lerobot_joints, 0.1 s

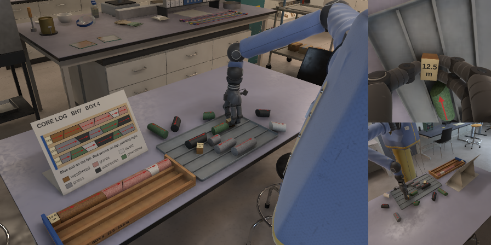R joints 94 79 -120 98 -64 -3 -33, 580 -698 40, 0 0 -100, -77 64 0, 24, tips 0 -24 176, 15 23 178, -15 22 178. Torso joints 746. Base. Camera 102 650 857, 42 -75 -51, -87 -49 0
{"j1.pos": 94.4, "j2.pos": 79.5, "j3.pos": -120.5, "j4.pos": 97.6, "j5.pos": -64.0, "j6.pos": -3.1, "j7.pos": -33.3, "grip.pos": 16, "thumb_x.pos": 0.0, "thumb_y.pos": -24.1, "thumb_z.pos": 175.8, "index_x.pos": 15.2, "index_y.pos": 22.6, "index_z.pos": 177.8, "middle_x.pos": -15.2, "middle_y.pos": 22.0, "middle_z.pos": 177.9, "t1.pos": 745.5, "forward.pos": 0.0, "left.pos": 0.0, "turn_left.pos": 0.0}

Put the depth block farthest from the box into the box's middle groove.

{"j1.pos": 94.4, "j2.pos": 79.5, "j3.pos": -120.5, "j4.pos": 97.6, "j5.pos": -64.0, "j6.pos": -3.1, "j7.pos": -33.3, "grip.pos": 6, "thumb_x.pos": 0.0, "thumb_y.pos": 4.0, "thumb_z.pos": 162.8, "index_x.pos": 15.2, "index_y.pos": 1.3, "index_z.pos": 169.3, "middle_x.pos": -15.2, "middle_y.pos": -0.4, "middle_z.pos": 169.4, "t1.pos": 745.6, "forward.pos": 0.0, "left.pos": 0.0, "turn_left.pos": 0.0}
